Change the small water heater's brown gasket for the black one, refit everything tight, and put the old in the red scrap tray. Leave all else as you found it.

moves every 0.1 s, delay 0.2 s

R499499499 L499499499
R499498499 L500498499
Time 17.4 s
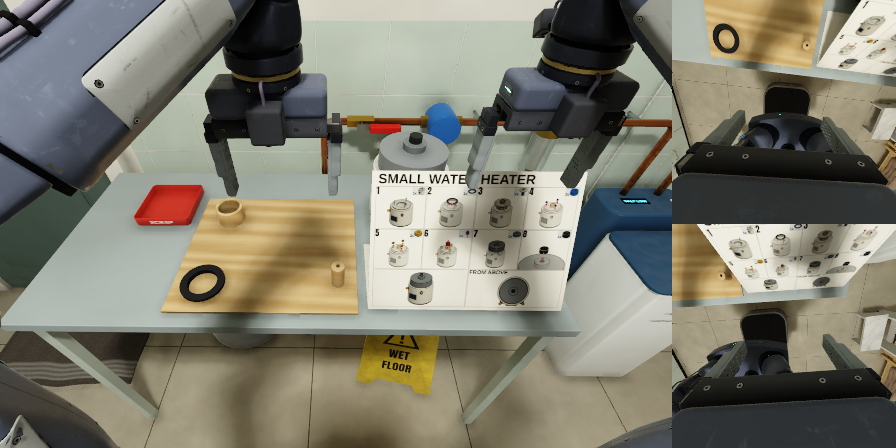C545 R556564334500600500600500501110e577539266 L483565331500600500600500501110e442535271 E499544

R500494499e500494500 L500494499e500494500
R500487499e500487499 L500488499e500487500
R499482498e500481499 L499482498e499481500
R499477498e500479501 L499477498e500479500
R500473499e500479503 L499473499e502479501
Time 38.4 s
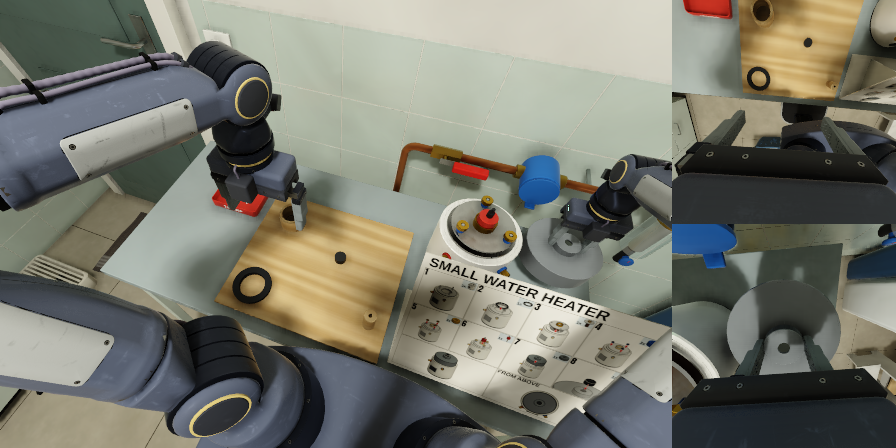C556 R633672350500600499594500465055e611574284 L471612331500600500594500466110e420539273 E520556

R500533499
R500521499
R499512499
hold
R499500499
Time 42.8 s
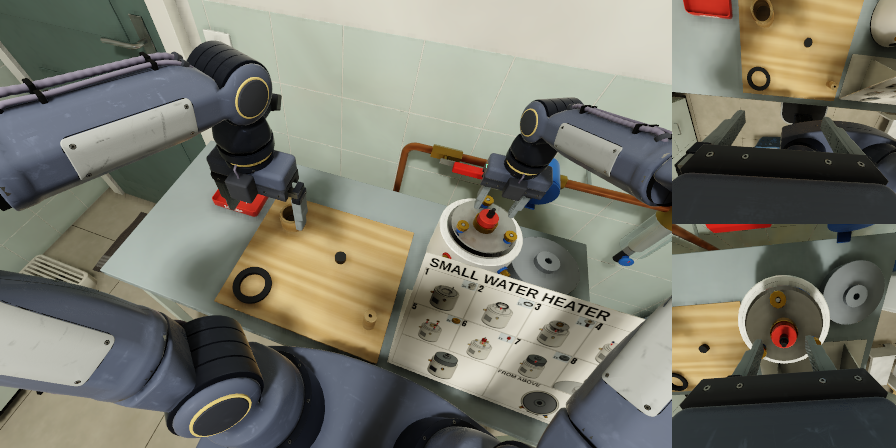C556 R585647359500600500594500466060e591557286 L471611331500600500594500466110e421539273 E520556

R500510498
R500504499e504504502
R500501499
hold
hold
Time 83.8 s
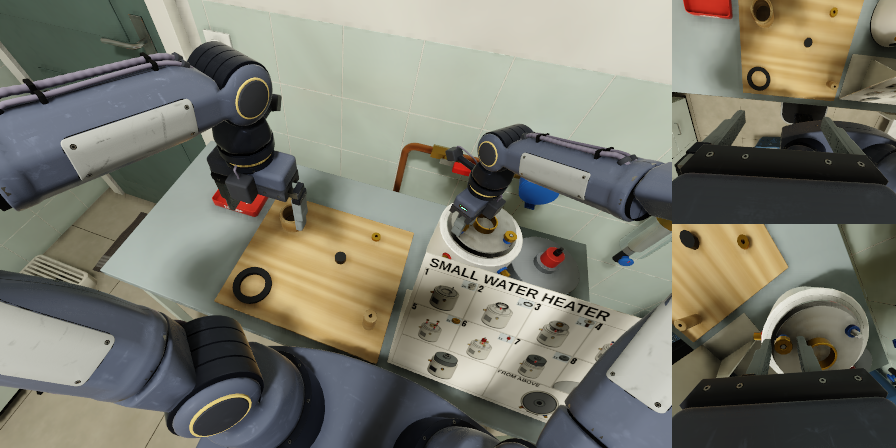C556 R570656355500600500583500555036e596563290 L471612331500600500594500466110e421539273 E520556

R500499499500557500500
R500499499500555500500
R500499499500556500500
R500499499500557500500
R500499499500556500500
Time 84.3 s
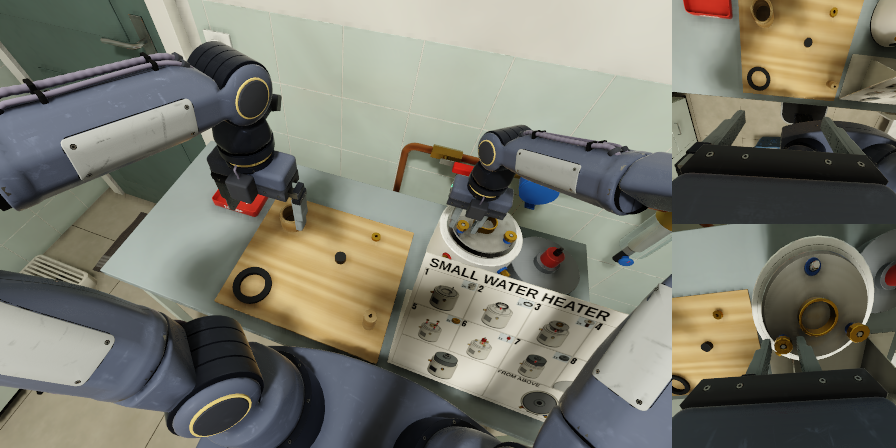C556 R570656355500600500589500454036e589558290 L471612331500600500594500466110e421539273 E520556

R500499499500557500500
R500499499500556500500e487496501
R500499499500556500500
R500500499500557500500
R500500499500556499500
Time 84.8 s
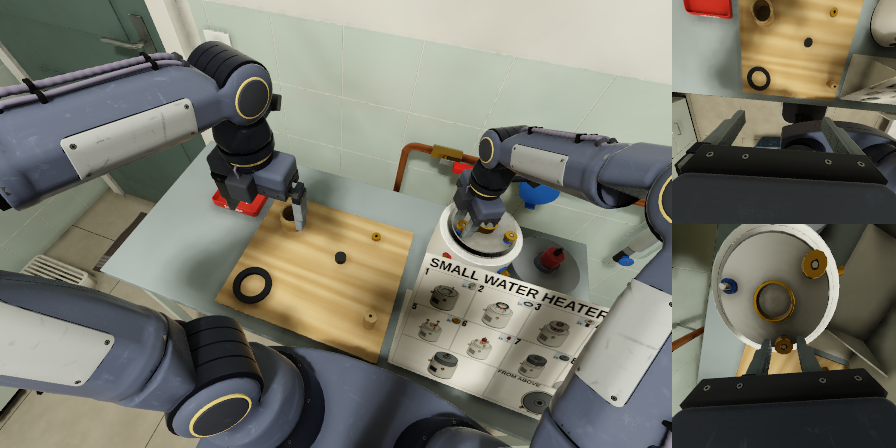C556 R570656355500600500501500400036e580554290 L471611331500600500594500466110e421539273 E520556

R500500499500554499475
R500499499501532500500
hold
R501499498500501500500
hold
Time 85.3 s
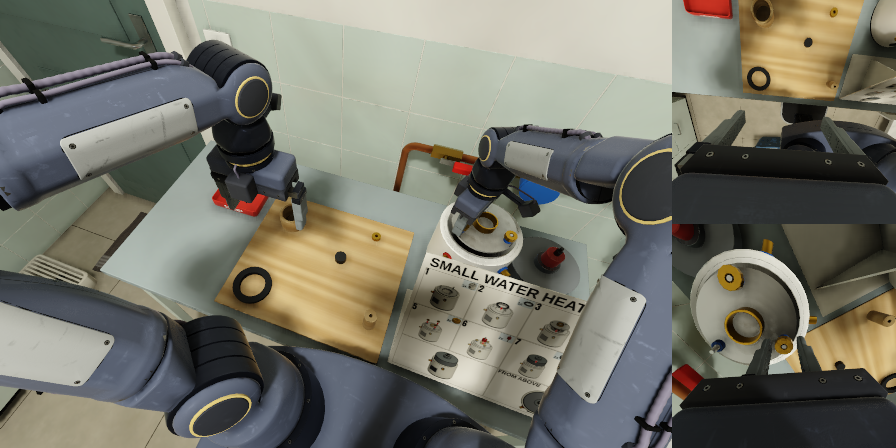C556 R570656355500600500427500431032e572551291 L471611331500600500594500466110e421539273 E520556

hold
R500499499500500500500
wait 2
R500499499500476500500
R500499499500451500500e519505499
R500499499500442500500
R500499499500441500500
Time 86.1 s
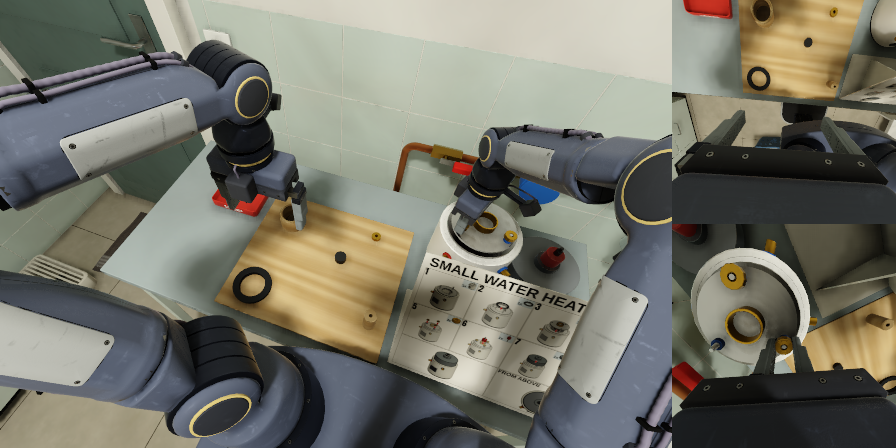C556 R570656355500600500438500422023e573552291 L471611331500600500594500466110e421539273 E520556

R500499499500442500500
R500499499500442500500
R500499499500440500500
R500499499500442500500
R500499498500441500500e518509500
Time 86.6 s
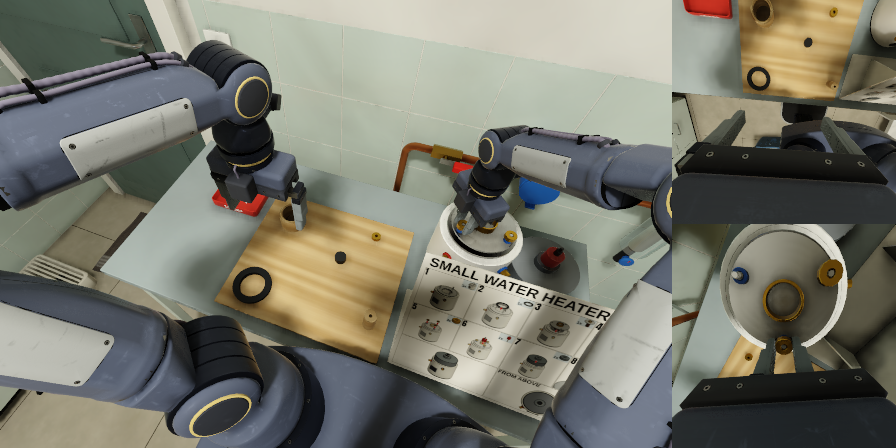C556 R570656355500600500542500409023e583555290 L471611331500600500594500466110e421539273 E520556

R500499498500442500500
R501499498500441500500
R501499498500441500500
R501499498500442500500
R501499498500441500500
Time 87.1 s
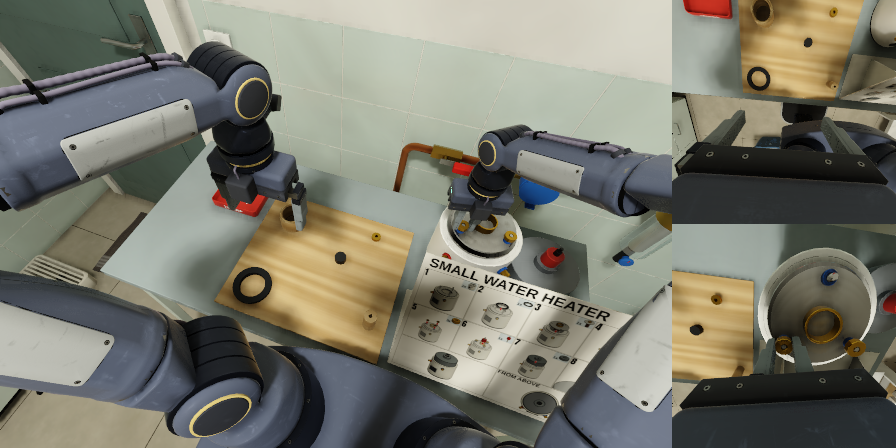C556 R570656355500600500600500507023e593560289 L471612331500600500594500466110e421539273 E520556

R501499498500441500500e515513500
R501499499500442500500
R501499499500442500500
R501499499500443500500
R501499499500442500500
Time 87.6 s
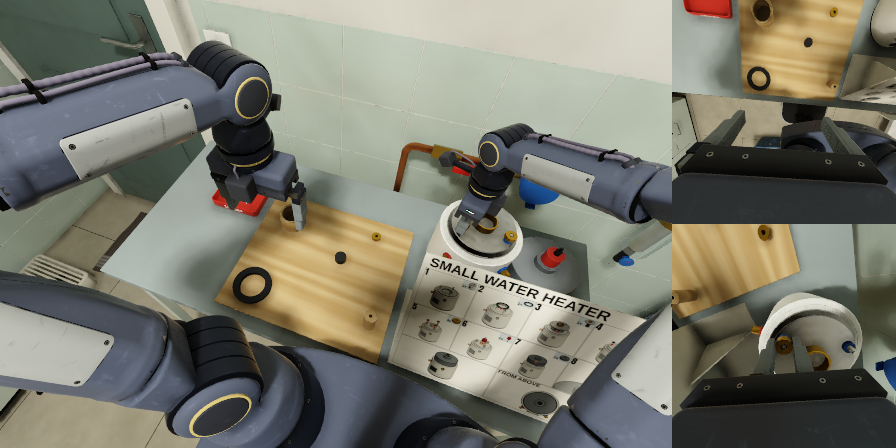C556 R570656355500600500548500588023e599565289 L471611331500600500594500466110e421539273 E520556

R501499499500441500500e512513500
R501499499500441500500
R501499499500446500514
R501499499500466500513
hold
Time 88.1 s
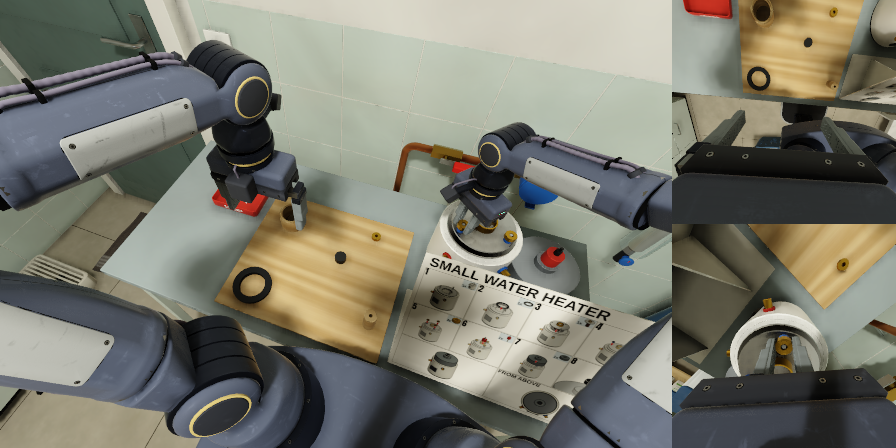C556 R570656355500600500444500583023e604571289 L471611331500600500594500466110e421539273 E520556

hold
R500499499500500500500
hold
R500500499500504500500
R500500499500524500500e498497500
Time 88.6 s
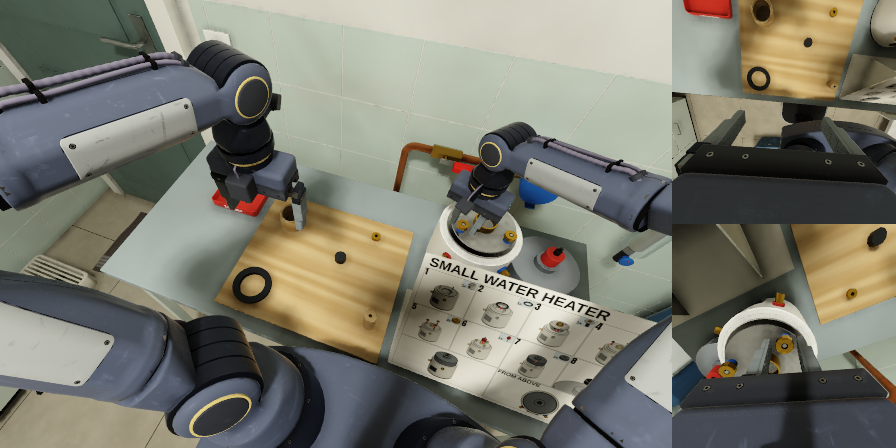C556 R570656355500600500422500562036e605572289 L471611331500600500594500466110e420539273 E520556

R500499499500545500500
R499499498500556500500
R499499499501557500500
R500499499500556500500e491491500
R500499499500557500500
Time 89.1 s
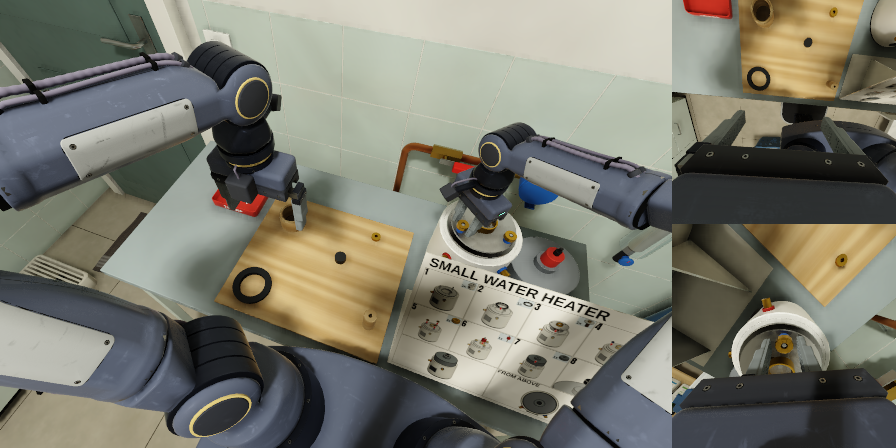C556 R570656355500600500468500595036e603569289 L471612331500600500594500466110e420539273 E520556

R500499499500556500500
R500499499500557500500
R500499499500557500500e489492501
R500499499500557500500
R500499499500557500500
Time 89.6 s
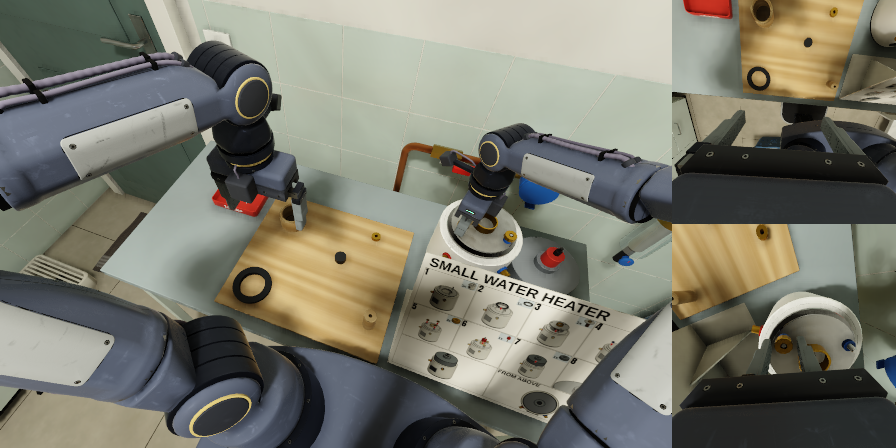C556 R570656355500600500567500574036e597563289 L471611331500600500594500466110e421539273 E520556

R500499499500557500500
R500500499500557500500
R500499499500557500500e488493501
R500499499500557500500
R500499499500556500500
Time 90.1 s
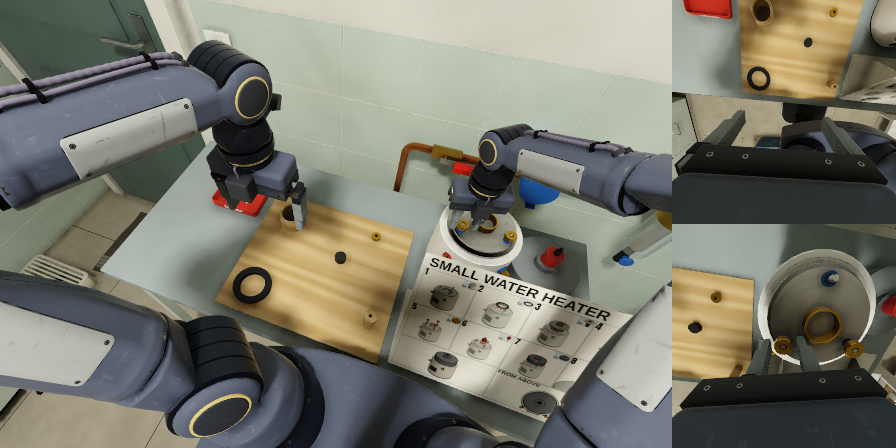C556 R570656355500600500594500466036e588557290 L471611331500600500594500466110e421539273 E520556

R499499499500556500500
R499499499500556500500
R500500498500557500500
R501500498500557500500e486495501
R500499499500557500500
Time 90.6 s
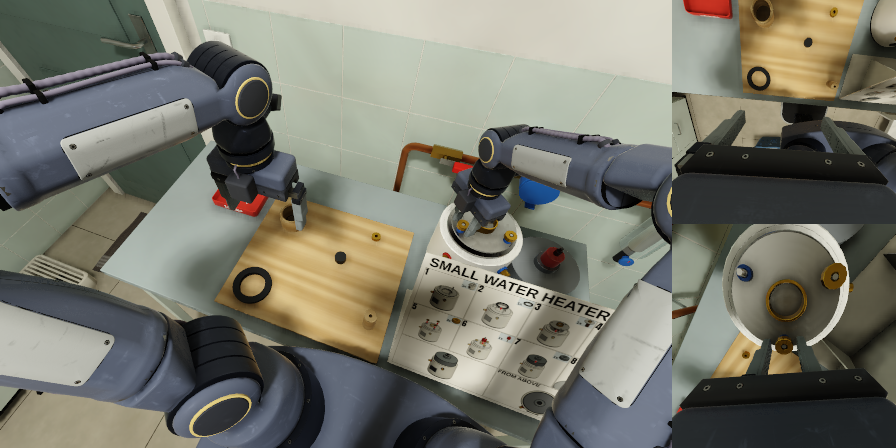C556 R570656355500600499516500401036e579554290 L471612331500600500594500466110e421539273 E520556

R500499499500552500475
R500499499500532499500
R500500499500511499500
hold
hold
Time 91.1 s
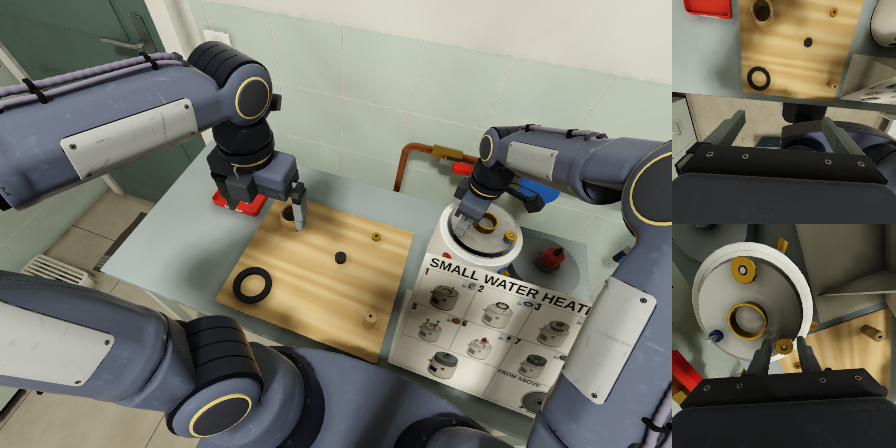C556 R570656355500600499439499421036e573552291 L471612331500600500594500466110e421539273 E520556

hold
hold
hold
R501499499501476500500
R501499499501451501500e519505498
R501499499500442501500
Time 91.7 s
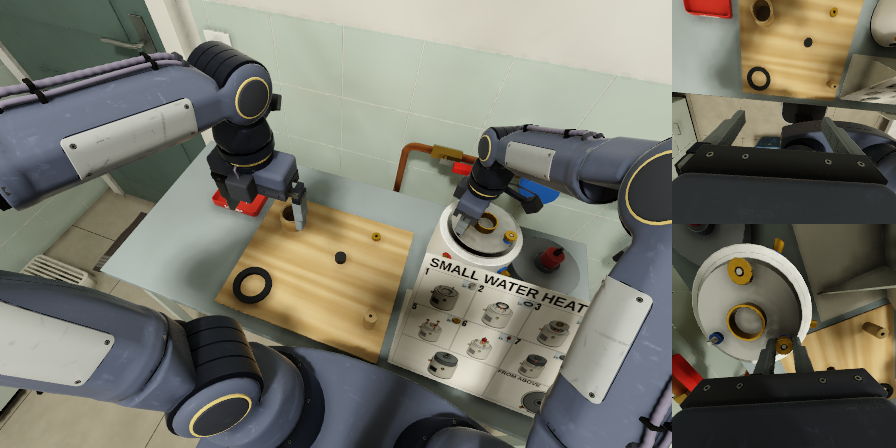C556 R570656355500600499441500419023e573552291 L471612331500600500594500466110e421539273 E520556

R500499499500441500500
R500499499500442500500
R500499499500442500500
R501499499500443500500e518508499
R501499499500441500500
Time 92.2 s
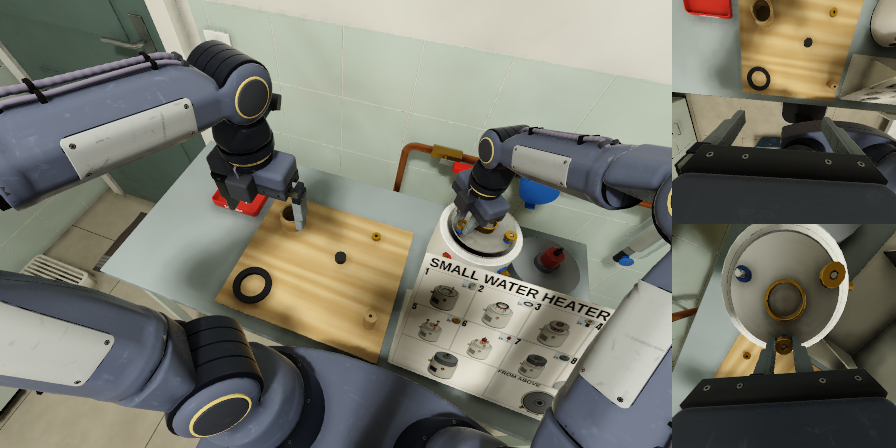C556 R570656355500600500544500410023e582555290 L471611331500600500594500466110e421539273 E520556

R501499499500441500500
R501499499500442500500
R501499499500442500500
R501499499500441500500e516511500
R501499499500441500500
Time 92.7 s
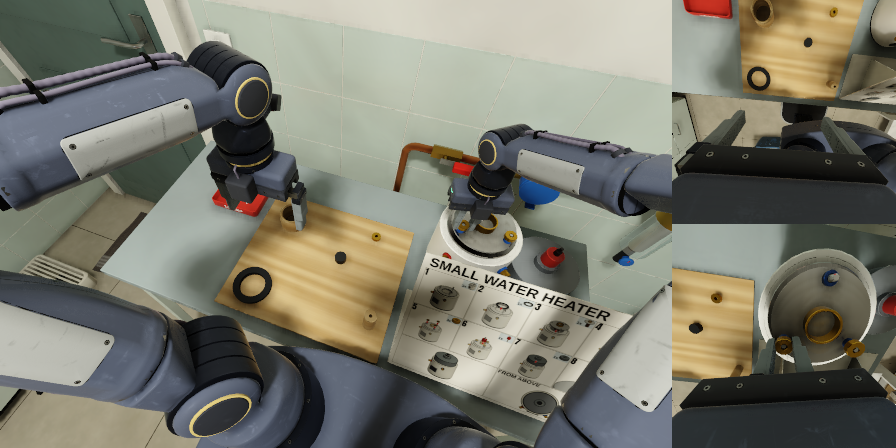C556 R570656355500600500600500509023e592560290 L471612331500600500594500466110e421539273 E520556

R501499499500441500500
R501499499500442500500
R501499499500442500500
R501499499500442500500e513513500
R501499499500442500500
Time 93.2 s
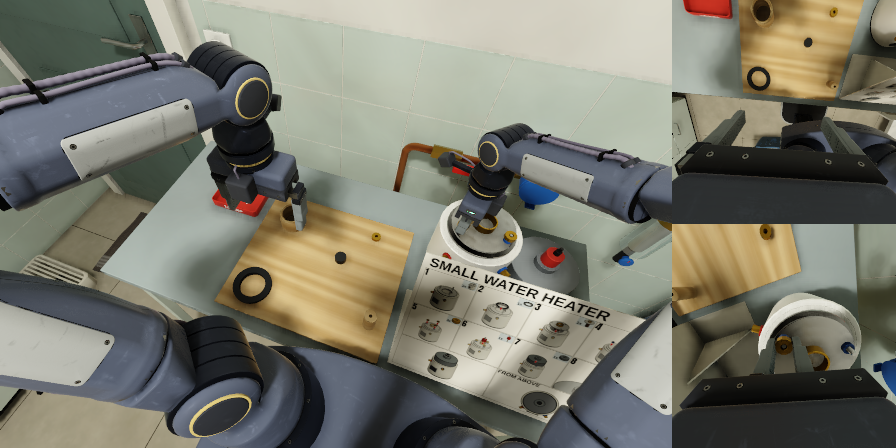C556 R570656355500600500546500589023e598564289 L471612331500600500594500466110e421539273 E520556

R501499499500442500500
R501499499500441500500
R501499499500441500500e511513500
R501499499500446500514
R501499499500466500513
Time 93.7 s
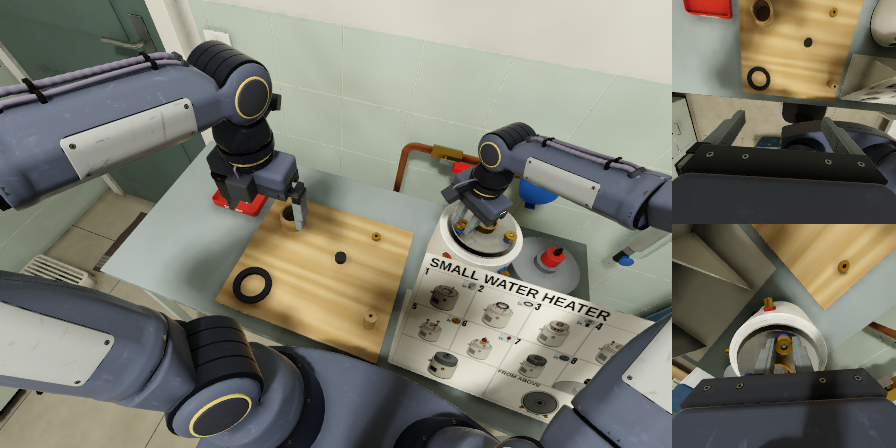C556 R570656355500600500442500581023e604570289 L471611331500600500594500466110e421539273 E520556

hold
R501499499500498500500
hold
hold
R499500498500505500500
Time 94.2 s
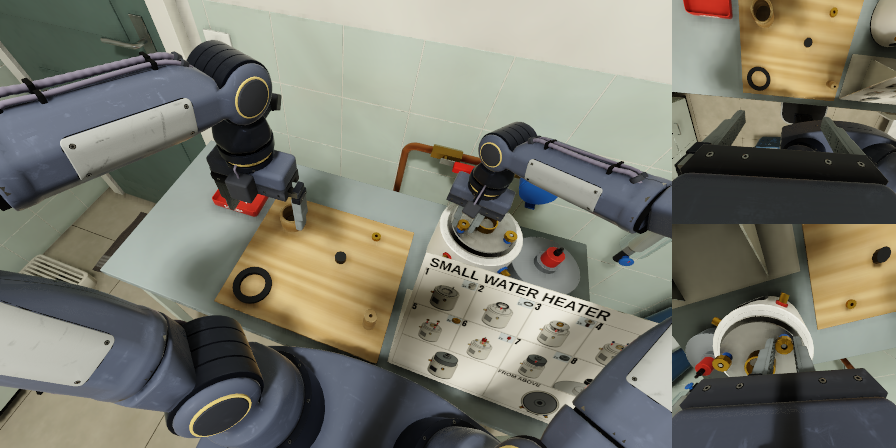C556 R571656355500600500414500550033e607574289 L471611331500600500594500466110e421539273 E520556

R499499499500524500500
R499499499500545500500e494492500
R499499499500555500500
R500500498500556500500
R500499499500557500500
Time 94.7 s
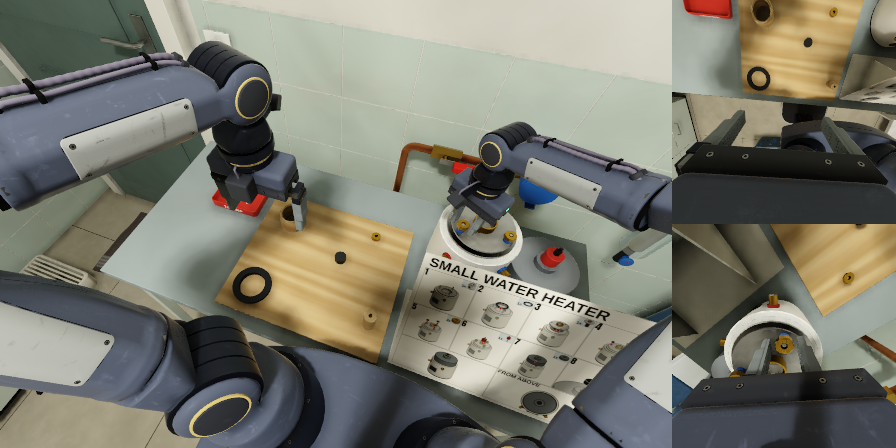C556 R570656355500600500454500589036e604571289 L471612331500600500594500466110e421539273 E520556

R500499499500557500500e490491500
R500499499500557500500
R500499499500557500500
R500499499500557499500
R500499499500556500500
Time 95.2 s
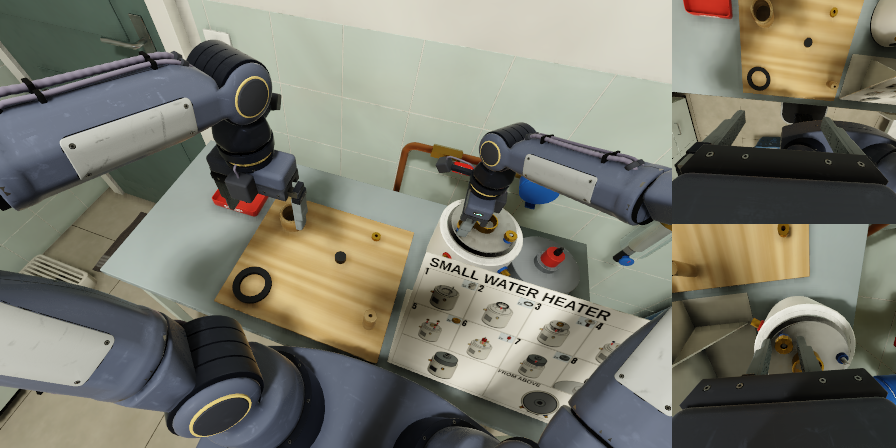C556 R570655355500600500556500583036e598564289 L471611331500600500594500466110e420539273 E520556

R500499499500557500500e490492501
R500499499500556500500
R500500499500556500500
R500499499500557500500
R499499499500558500500
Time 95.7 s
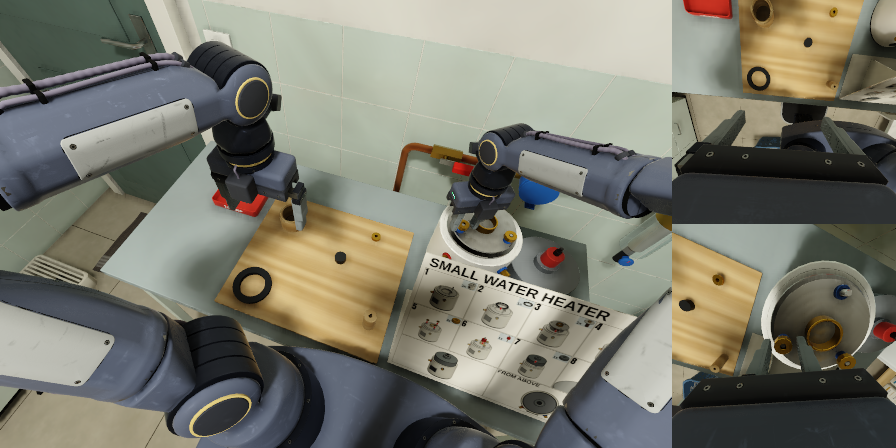C556 R570656355500600500600500502036e593560289 L471612331500600500594500466110e421539273 E520556

R500499499500556500500
R500499499500556500500e488494501
R500499499500557500500
R500499499500557500500
R500499499501557500500
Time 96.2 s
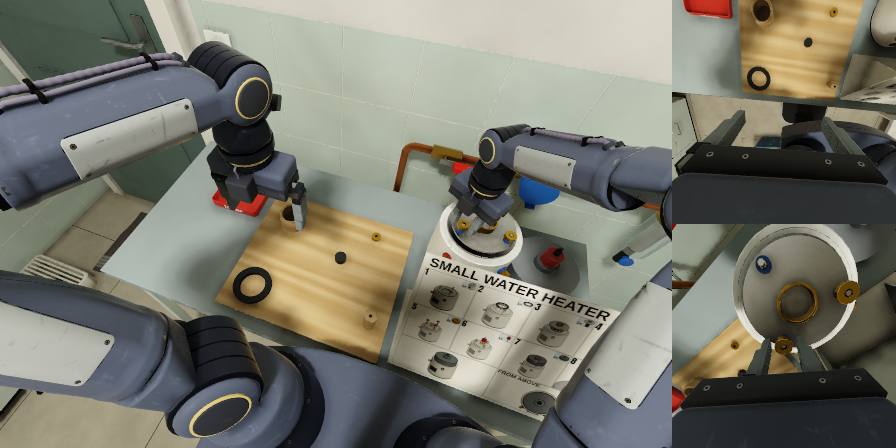C556 R570656355500600499539499408036e583555290 L471612331500600500594500466110e421539273 E520556

R500499499500557500500
R500500499500552500475
R500500499500533500500e492499501
R500499498500512500500
hold
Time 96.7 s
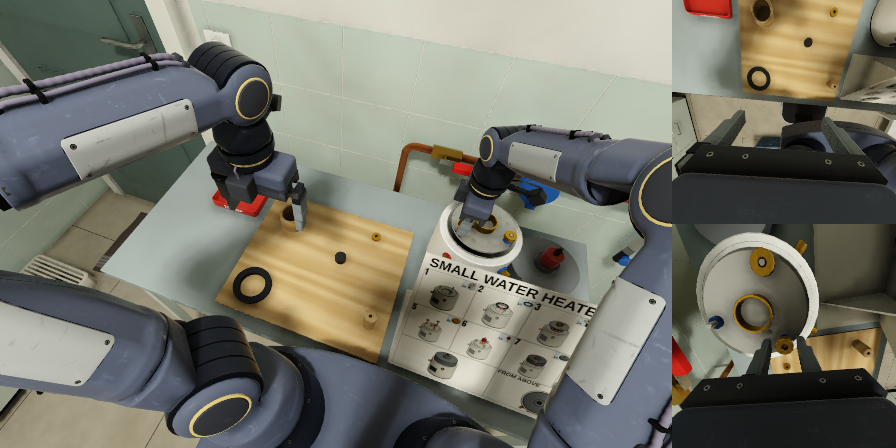C556 R570656355500600500453500412036e576552291 L471612331500600500594500466110e421539273 E520556

hold
hold
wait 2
R500500499500476500500
R500500499500451500500
R500500499500442500500
